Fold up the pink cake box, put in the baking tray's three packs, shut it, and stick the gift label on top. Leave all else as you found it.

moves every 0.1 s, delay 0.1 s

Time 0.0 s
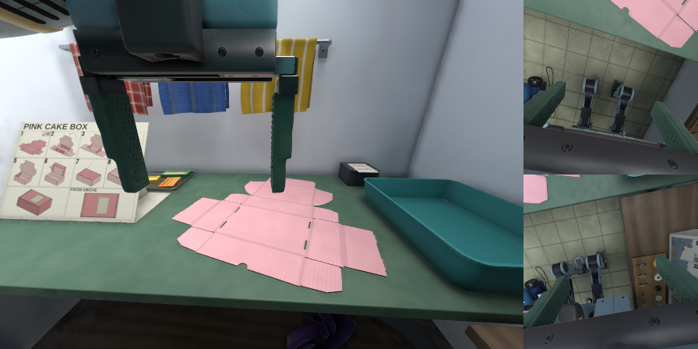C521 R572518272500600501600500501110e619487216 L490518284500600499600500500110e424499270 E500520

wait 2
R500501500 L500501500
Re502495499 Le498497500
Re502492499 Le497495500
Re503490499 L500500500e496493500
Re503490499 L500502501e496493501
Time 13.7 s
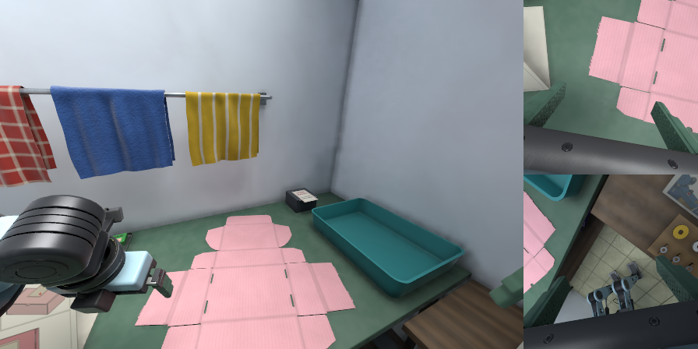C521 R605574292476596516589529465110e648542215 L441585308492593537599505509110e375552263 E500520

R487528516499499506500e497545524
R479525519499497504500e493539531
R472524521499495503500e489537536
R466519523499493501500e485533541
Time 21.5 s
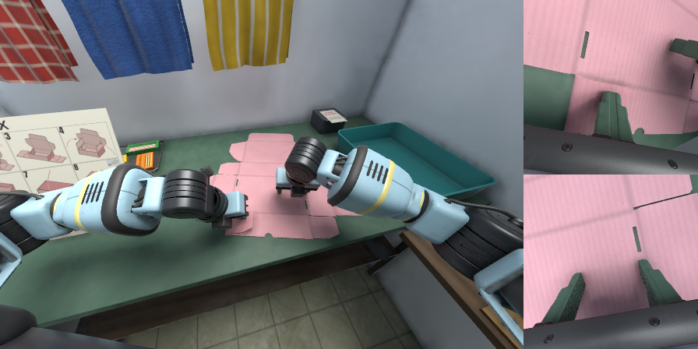C544 R525608342501592539600501495069e589568281 L489608317536586536593463495000e393568287 E507544

L490466502501500518500e521469521
L485464502501500519500e518465518
L479466505501499519500
L474471509500499518500
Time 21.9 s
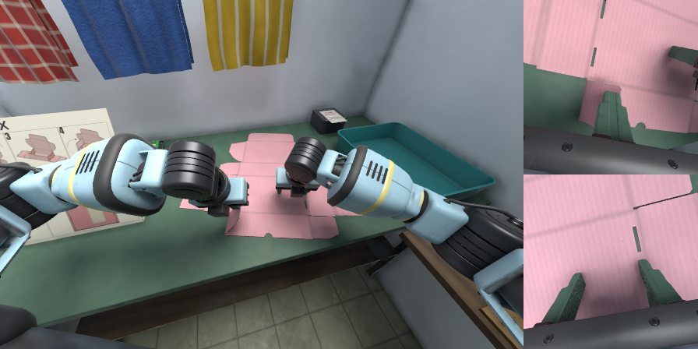C544 R525608342501592539600501495069e589569281 L484594317514592537599487494000e399558294 E507544

L466484519500500513500
L460496530500500507500
L456505534500500504500
L455509534500500504500
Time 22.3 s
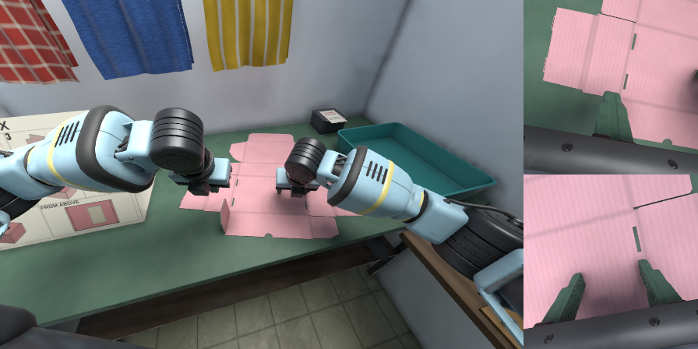C544 R525608342501592539600501495069e589569281 L469588326499593538600503495000e396551293 E507544

L455515531501500504500e474500482
L455520528501500503500e475502481
L455523525500500502500e478505481
L457526524500500502500e481506482
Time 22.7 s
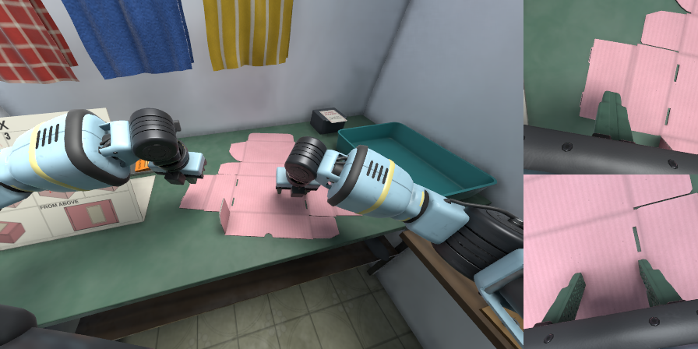C544 R525608342501592539600501495069e589568281 L449595338495592538600508494000e385551285 E507544

L464530520501500502500
L474533514500500502500
L488527508
L500517503
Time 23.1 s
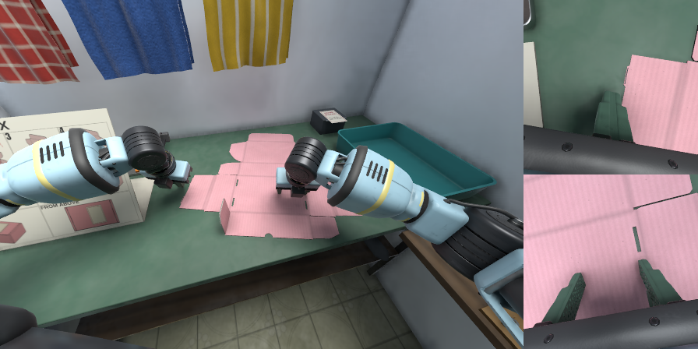C544 R525608342501592539600501495069e589569281 L436608346492592538599510494000e378555279 E507544

L509509500
L513505500
L511503500500500500500
hold
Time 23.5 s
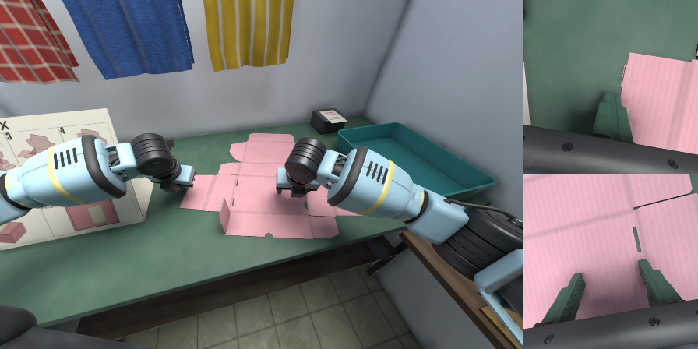C544 R525608343501592539600501495069e589569281 L438611346492592538599511495000e380557280 E507544

hold
L504498501
L505493501
L506487500500500500500
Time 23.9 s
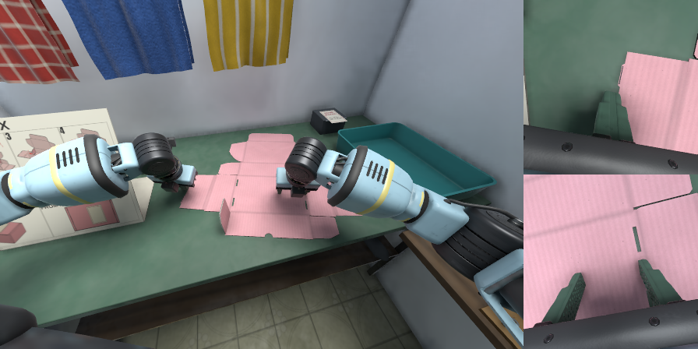C544 R525608342501592539600501495069e590569281 L439610346491592538599512495000e381557280 E507544

L508483500500500502500
L512480500500501503500e509490510
L515478500500501504500e513490513
L520478499500501505500e516490515
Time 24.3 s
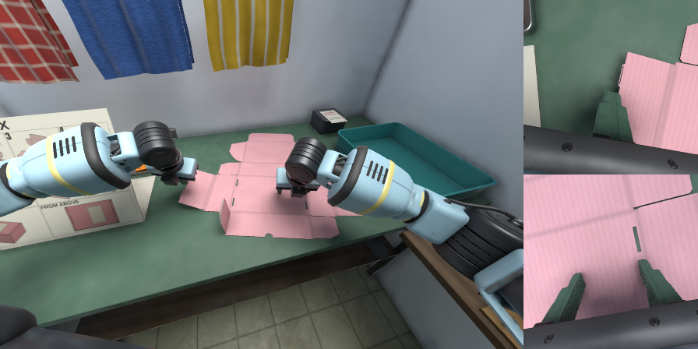C544 R525608342501592539600501495069e590569281 L441602346486591538599517495000e383554283 E507544

L525479499500501505500
L530483499500501503500
L529488499500500500500
L512490502500500493500
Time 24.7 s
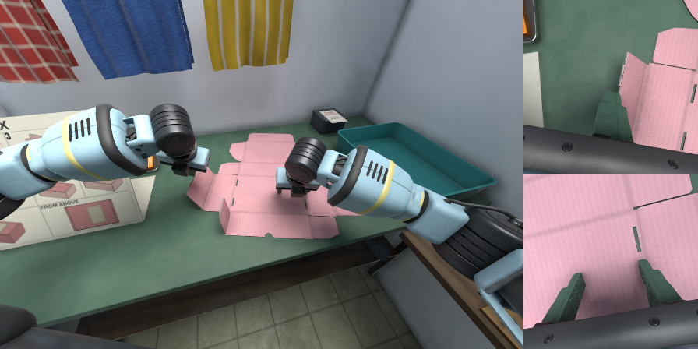C544 R525608342501592539600501495069e589569281 L450593345480590539597523495000e391550290 E507544

L494491507499500488500
L492498520499500490500
L502507532500501494500
L511513540500501497500e519503512
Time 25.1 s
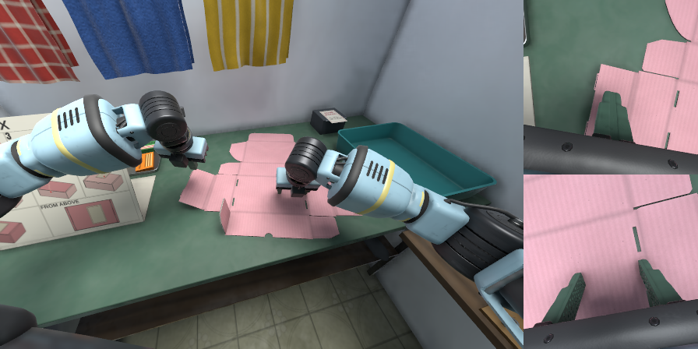C544 R525608343501592539600501495069e590569281 L450591351492592538599511495000e390550289 E507544

L512516542500500498500
L512518539
L510522533500500499500
L508528521
